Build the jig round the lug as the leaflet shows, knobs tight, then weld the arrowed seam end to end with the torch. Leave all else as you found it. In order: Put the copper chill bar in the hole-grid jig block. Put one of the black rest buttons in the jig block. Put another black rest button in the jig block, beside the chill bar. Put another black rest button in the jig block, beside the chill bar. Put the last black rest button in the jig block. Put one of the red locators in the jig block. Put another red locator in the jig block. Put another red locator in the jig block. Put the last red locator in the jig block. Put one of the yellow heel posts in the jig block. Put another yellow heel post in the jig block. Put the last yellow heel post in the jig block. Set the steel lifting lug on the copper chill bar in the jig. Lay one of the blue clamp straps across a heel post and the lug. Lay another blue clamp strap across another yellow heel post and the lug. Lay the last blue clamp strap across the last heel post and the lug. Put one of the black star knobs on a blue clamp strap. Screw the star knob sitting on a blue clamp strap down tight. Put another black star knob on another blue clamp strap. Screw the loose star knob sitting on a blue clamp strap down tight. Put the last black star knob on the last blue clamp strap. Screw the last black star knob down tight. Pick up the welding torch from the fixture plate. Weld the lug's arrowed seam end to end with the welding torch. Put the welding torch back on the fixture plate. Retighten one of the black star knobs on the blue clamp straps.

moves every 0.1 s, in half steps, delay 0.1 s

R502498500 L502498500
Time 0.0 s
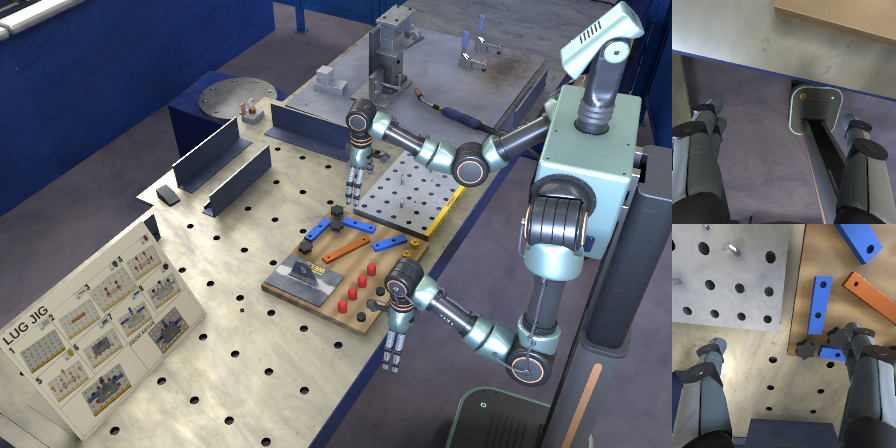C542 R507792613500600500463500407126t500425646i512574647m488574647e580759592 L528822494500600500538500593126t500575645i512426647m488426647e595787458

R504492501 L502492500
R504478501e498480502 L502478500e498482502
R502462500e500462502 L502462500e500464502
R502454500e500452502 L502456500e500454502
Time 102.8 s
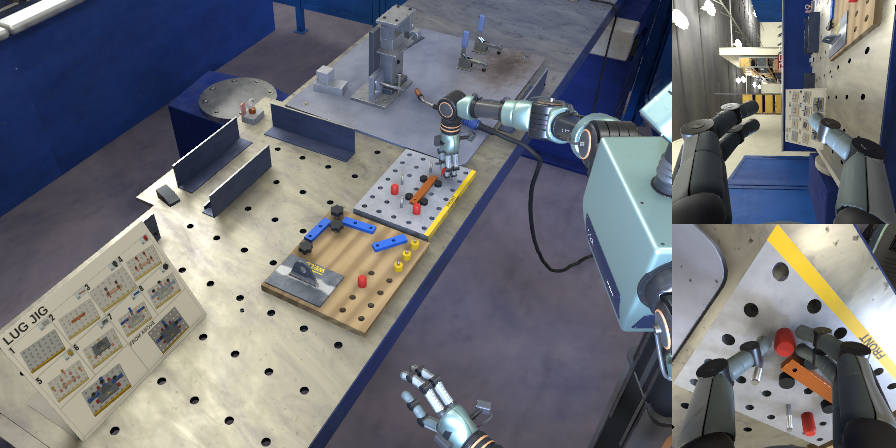C542 R574812655499600497524497403028t500476645i512521646m488522646e628732601 L526757420436498577495600498055t500537645i512465646m488465646e640759355

hold
hold
hold
R502486500
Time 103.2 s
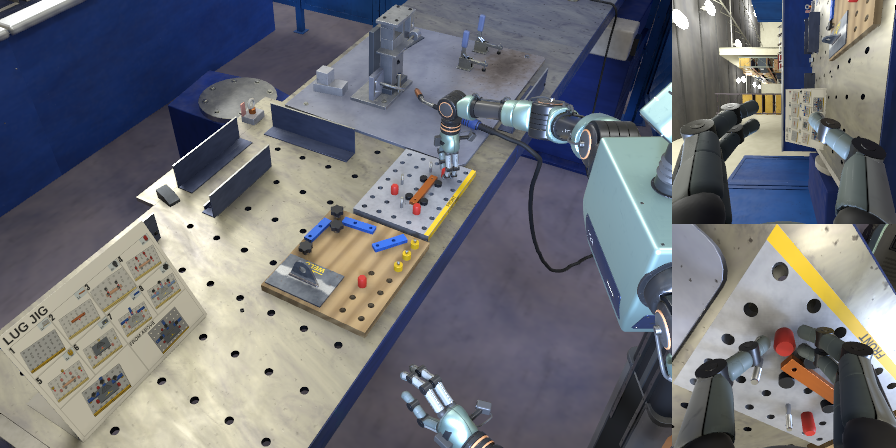C542 R574812655499600497524497403030t500476645i512523646m488523646e627732601 L526757420436498577495600498055t500537645i512465646m488465646e640759355

R502468500
R498454489498500500500
R489452473495500497500
R475458450495500493500
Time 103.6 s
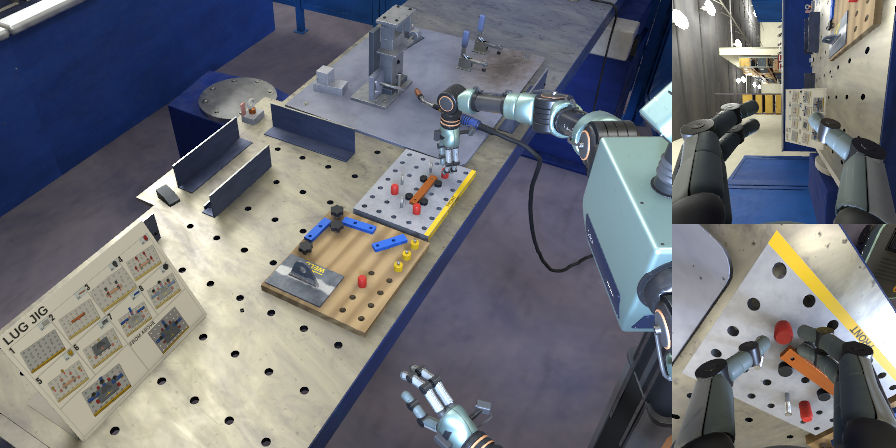C542 R573805653500600496524496403030t500476645i512523646m488523646e630727603 L526757420436498577495600498055t500537645i512465646m488465646e640759355

R457472420499500494500
R447486400503500496500
R442494393503500505500
R444496393502500509500
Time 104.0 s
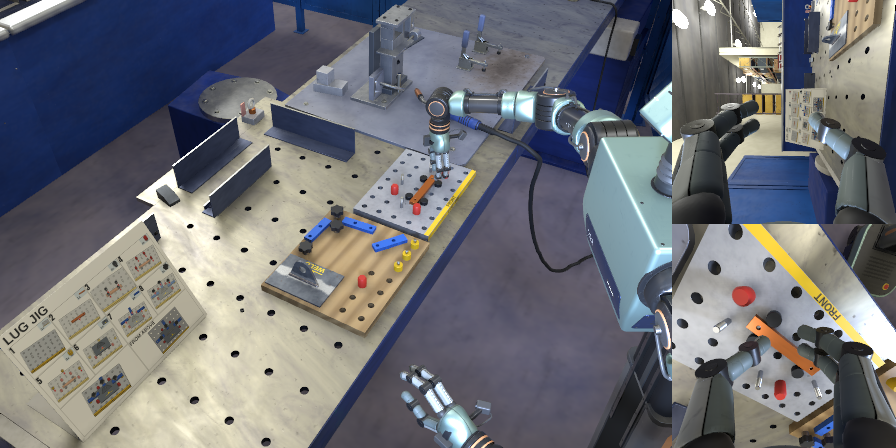C542 R562801635502600497524496403030t500476645i512523646m488523646e631726603 L525757420436498577495600498055t500537645i512465646m488465646e640759355

R444498393503500507500
R444498393
R440498392
R441498396
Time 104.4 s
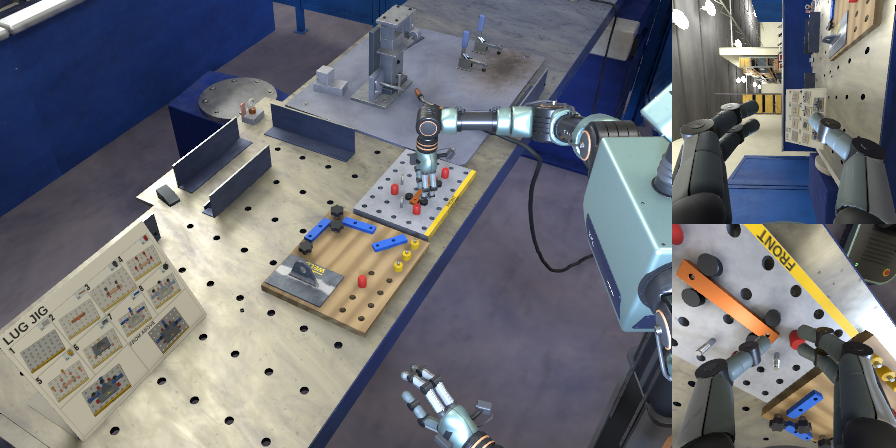C542 R550801613500600499524499403030t500476645i512523646m488523646e628738598 L526757420436498577495600498055t500537645i512465646m488465646e640759355

R442498394
R444498395
R444498395
R444498393502500500500
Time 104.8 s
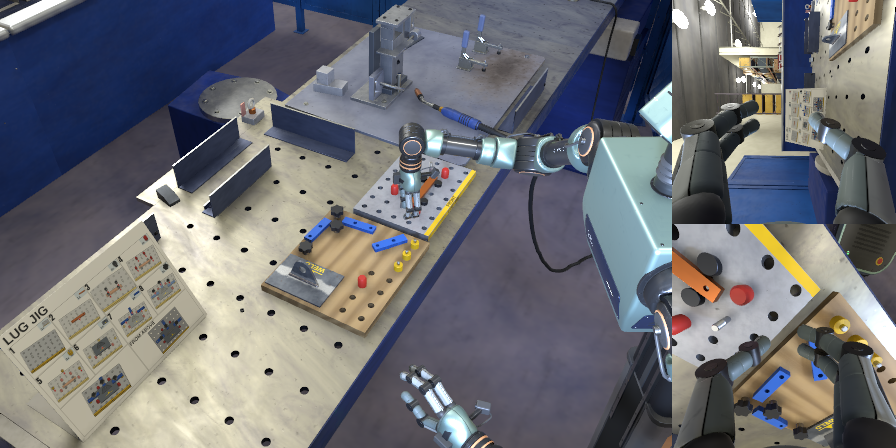C542 R536801591500600498524498403030t500476645i512523646m488523646e615754583 L526757420436498577495600498055t500537645i512465646m488465646e640759354

R444498395
R442498393
R444498395
R444498395
